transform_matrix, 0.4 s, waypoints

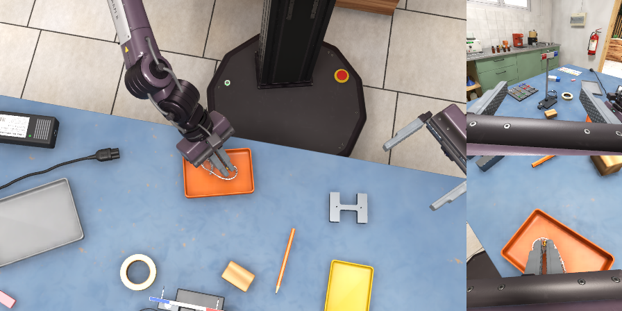R 358 -215 34, 47 40 -79, 65 -76 0, 5. L 468 84 352, 50 -86 -7, -87 -49 -7, 110. Camera 688 -228 1328, -27 2 -96, 7 100 0
right matrix: 0.597 0.652 0.468 0.358 0.512 -0.759 0.402 -0.215 0.617 0.000 -0.787 0.034; gripper: 0.005
left matrix: -0.024 -0.867 0.497 0.468 -0.096 -0.493 -0.865 0.084 0.995 -0.069 -0.072 0.352; gripper: 0.110

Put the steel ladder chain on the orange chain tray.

right matrix: 0.597 0.651 0.468 0.357 0.512 -0.759 0.402 -0.215 0.617 -0.001 -0.787 0.032; gripper: 0.000
left matrix: -0.026 -0.867 0.497 0.468 -0.096 -0.493 -0.865 0.083 0.995 -0.070 -0.071 0.352
